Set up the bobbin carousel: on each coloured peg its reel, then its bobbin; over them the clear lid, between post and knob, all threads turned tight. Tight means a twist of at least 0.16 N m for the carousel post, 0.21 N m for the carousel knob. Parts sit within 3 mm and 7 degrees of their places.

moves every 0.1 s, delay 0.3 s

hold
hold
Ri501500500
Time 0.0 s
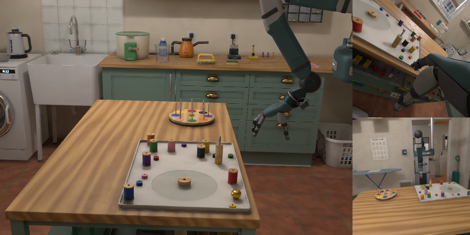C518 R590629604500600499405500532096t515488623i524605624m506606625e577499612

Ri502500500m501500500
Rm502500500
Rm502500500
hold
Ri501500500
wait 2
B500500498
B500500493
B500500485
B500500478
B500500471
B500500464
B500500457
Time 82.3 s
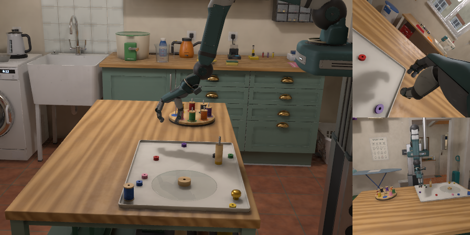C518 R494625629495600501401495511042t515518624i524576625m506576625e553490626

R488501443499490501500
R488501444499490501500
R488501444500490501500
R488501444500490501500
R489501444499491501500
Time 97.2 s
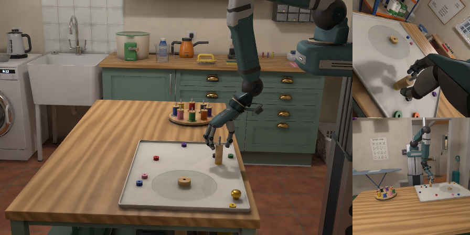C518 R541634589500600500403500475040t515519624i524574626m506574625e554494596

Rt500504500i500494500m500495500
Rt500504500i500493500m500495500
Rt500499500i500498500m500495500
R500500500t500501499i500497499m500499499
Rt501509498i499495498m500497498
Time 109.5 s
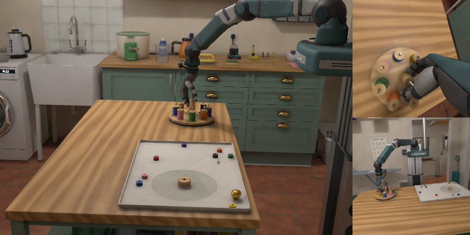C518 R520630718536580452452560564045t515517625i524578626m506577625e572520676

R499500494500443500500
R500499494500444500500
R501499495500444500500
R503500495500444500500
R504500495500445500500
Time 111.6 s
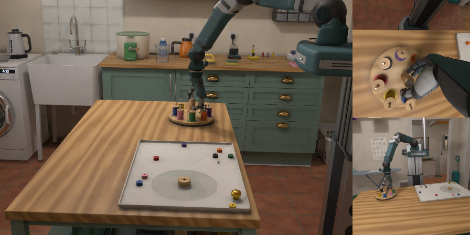C518 R521630717462580547549561438045t515516625i524576626m506576625e568505670

R499500499500507500500t502523495i499490497m500492497
R499500499500511500500t501516497i499492498m500494498
R498501499500517500500t501515497i499489497m500491498
R497501498500531500500t502517496i498487497m500489497
R495501498501545501500t502521495i498486496m499488497
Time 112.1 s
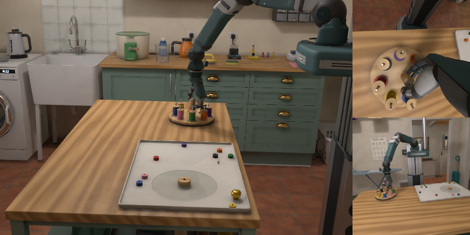C518 R521630717465580549546560435033t515523623i524570625m506571624e568505670

R494501499501551501500t503524494i498485496m499487496
R494501500501553501500t503526492m499486495
R495501501502553501500t503528492i498484496m500486495
R495501502502554502500t503525493i498485496
R496501503502555502500t503523494i498486496m500487496
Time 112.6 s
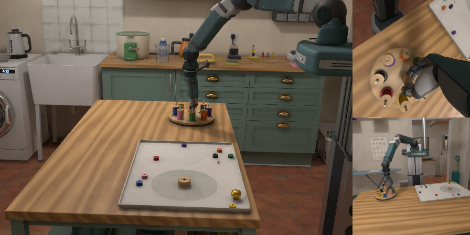C518 R520630717502581559499559419031t515523623i524569625m506570624e566510669

R497502504501555501500t503521494i498488496m500488496
R497502505501556501500t503519495i498489497m500489496
R499501505501556500500t503518496i498488497m500489497
R500501505500556500500t503519496
R501501505499557500500
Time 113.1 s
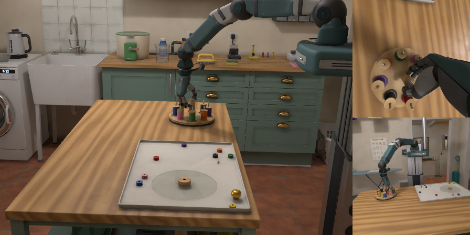C518 R520630717552580531432560458031t514524623i525569625m506571624e567520670

R502501505499557499500
R503501504499557499500t504518496m500490497
R504501503499557499500t504517496i498490497m500491497
R505501502498556499500
R505501501498555499500t504516497i498491498
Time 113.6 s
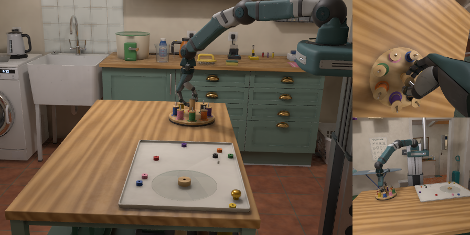C518 R520630718552581472429559538031t514523623i525568625m506570625e570524674

R505501500498555499500
R505501499498555499500t504517497i498490498
R505501498498555499500
R504501497498554499500
R504502496498552499500
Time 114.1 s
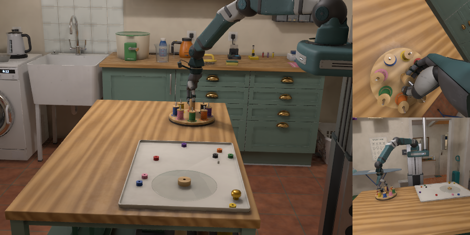C518 R521630718502581441495559581031t514523623i524568625m505570624e573515677

R503502495498551499500t504515497
R502502494498552499500
R501502494498551499500
R500502494499550499500
R499502494499550500500
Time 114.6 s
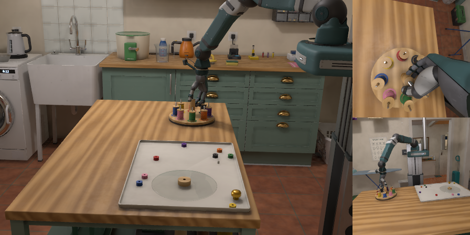C518 R521630718451580465563560548032t515523624i524569625m506571625e573506676

R498502495500548500500
R498502496501537501500
R498502497501523501500
R499502499501511501500
Rt501514497m500492497
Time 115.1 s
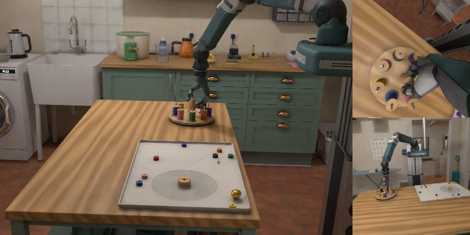C518 R521630717443580516577559477031t516523624i525569625m506570624e570504673

hold
Rt501513497i497490497
Rt501510498i498493498m500495498
R500501500501497502500t500503500i499498500m500498500
R500500500501494502500t500499500i501501500m500501500
R500500501501490502500t500497500i501503500m500504500
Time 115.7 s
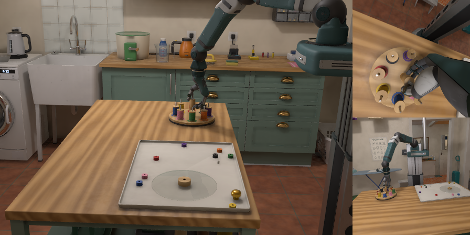C518 R521630717448581528571559461031t516523624i524569625m506570624e570504672

R501500502501484501500t500495500i500505500m500506500
R501499503501471501500t500494500i499508500
R501499504501457501500t500494501i499507500m501504501
R501499505500451500500t500498501i499503500
R500500506500450500500
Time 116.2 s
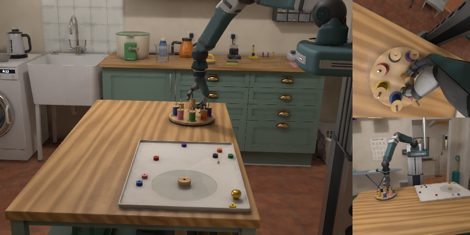C518 R521630717444580521575560472038t516520624i525572625m506573624e570504672

R498500505500449500500i500499500m500501500
R497500505500449500500
R496500504500448500500
R496500503500447501500
R496500502501447501500
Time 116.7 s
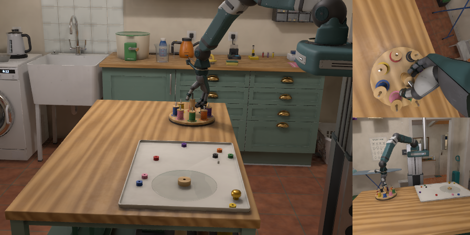C518 R521630717448580470570560539047t516516625i524578625m506577625e573506676

R495500502500447500500
R494500500500446500500
R494500499500445500500
R495500498500444500500
R495500497500444500500
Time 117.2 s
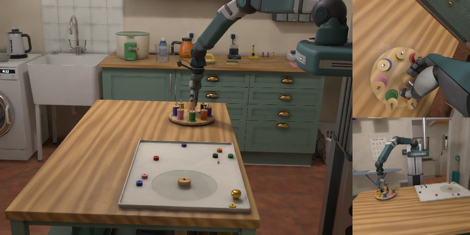C518 R521630718495580440506560580047t516516625i524578625m506577625e573515677

R496500496500444500500
R497500495500444500500
R498499495500443500500
R499500495500443500500
R500500494500443500500
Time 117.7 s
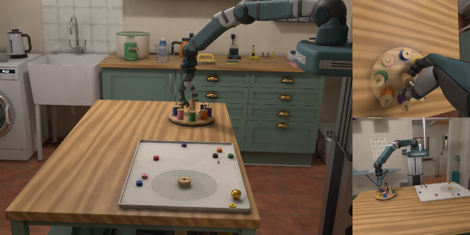C518 R520630718549580465435560546047t516516625i524578625m506577625e570524674

R501500494500444500500
R503500495500444500500
R503499496500444500500
R504499496500445500500
R505500497500446500500
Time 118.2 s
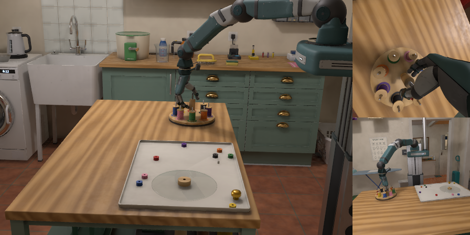C518 R520630717555580525428560466047t516516625i524578625m506577625e567520671

R505500498500447500500
R505500499500447500500
R505500500500448500500
R505501501500451499500
R504501502500462500500
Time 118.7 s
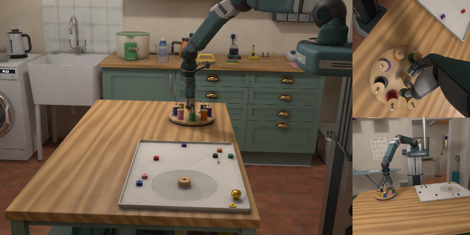C518 R520630717507580560490560421047t516516625i524578625m506577625e566510669

R503502501500476500500
R501501500500489500500
hold
Rt499501499
R500500500500500500500
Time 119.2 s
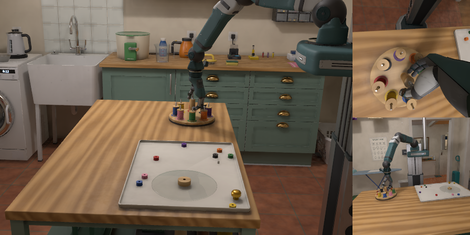C518 R521631717464580548547561436047t516516625i524578625m506577625e568505670

hold
Rt500505500i500495500m500495500
hold
R500500500500501500500t500499500i500495500
Rt500499500i500498500
R500501500500502500500t501509499i500496499m500497499
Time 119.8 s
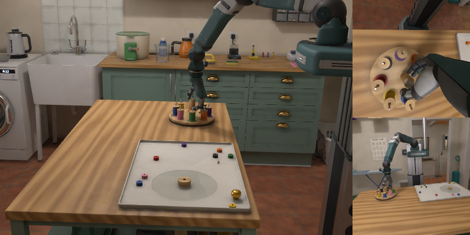C518 R521631716462580547549561438042t515518624i524575625m506575625e568505670

R499500500500504500500t502524495i499490498m500491497
R499500500500506500500t503536489i498484496m499485495
R499500499500511500500t503531490i498484496m499484494
R499501498500518501500t503530490i498482495m499481493
R498501498501531501500t503528491
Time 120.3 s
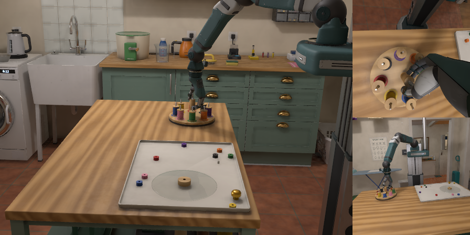C518 R520631717465580549547560435032t516524623i524571625m506572625e568505670

R496501498501544501500t502526492i497483496m501485495
R495501499502551502500t502523493i497486496m501487496
R495501500502553502500t502520495i498489497m501490497
R495502501502554502500t502516496i498491498m501491498
R496502502502554502500t502514497i498492498m501492498
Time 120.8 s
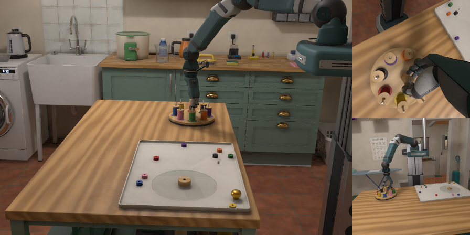C518 R520630717497581559508559420030t515525623i525569625m505570624e566509669

R496502502502555501500t501513497i498493498m501493498
R497502503501556501500i498492498m501492498
R498501504501557501500t502517496i498490498m501491498
R499501504500556500500t503521495i498488497m501489497
R500501505500557500500t503522494
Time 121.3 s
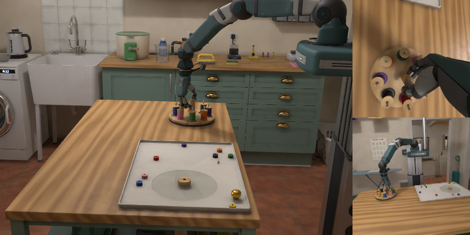C518 R520630717548580536437560451031t515523623i524570625m505570624e566519670

R501501505500557500500
R502501504499557499500t503521495
R502501503499557499500
R503501503498557499500
R504501502498557499500t504519496i498490498m500490497
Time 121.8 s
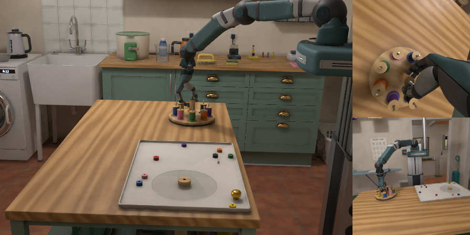C518 R520631718555581478425559531030t514524623i524569625m506570624e569524673

R505501501498556499500t505518496i498491498
R505502500498556499500t505517496i498492498m500491497
R504502499497555498500t505516496
R504502498497554498500
R504502497498554499500
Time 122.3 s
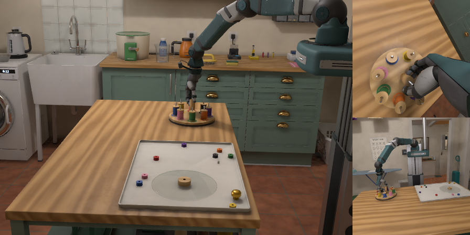C518 R521631718507581442487558580030t513524623i524568625m506570624e573517677

R503502496498553499500t505520495i498490497m501489497
R502501495498552499500t505522495i498489498
R501502495498552499500t504522494i498488497m501488496
R500502495499551499500t504523494i498487497m500487496
R499502495499550500500
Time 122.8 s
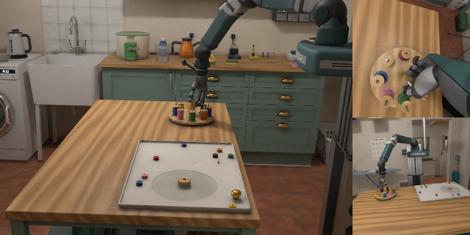C518 R521631717454580461559560554031t515524623i524569625m506570624e573508677

R499502495500550500500t503522494
R498502496500548500500
R498502497501538501500
R499502498502525502500t503520495m500489496
R499502499501512502500i498488497
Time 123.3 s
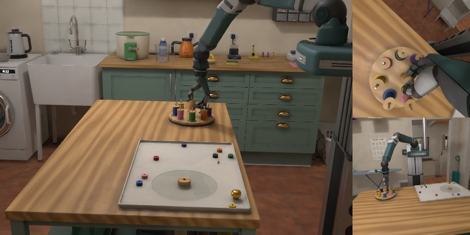C518 R521631717442581511579559484030t515524623i524570625m506570624e571504673

R500502500t502519495i498489497m501490496
Rt502518496m501490497
Rm501491497
Rt501513497i499492498m500493498
R501501501502497502500t500505499i500497499m500498499
R501501501501494502500t500499500i500501500m500501500
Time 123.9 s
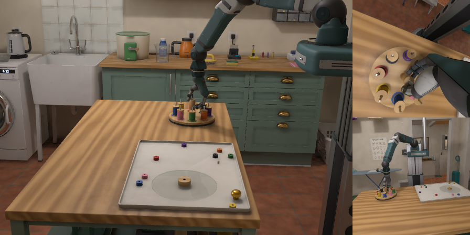C518 R521631716449581528571559461030t516524623i524569625m506569624e569505672

R501500502501490502500t500497500i500503500m500503500
R501499502501484502500t500496500i500505500m500505500
R501499503501471501500
R501499505501458501500t500498500m500503500
R501499506500451500500t500498500m500502500
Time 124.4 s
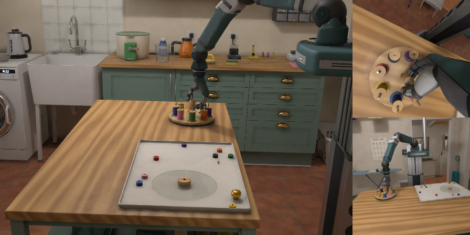C518 R521631717445580522574560469035t515521624i524572625m506571624e570504672

R500500505500449500500t500498501i500502501m500502501
R498500505500449500500t500498501
R497500505500449500500m501502501
R497500504500448501500t500499500
R496500503501448501500
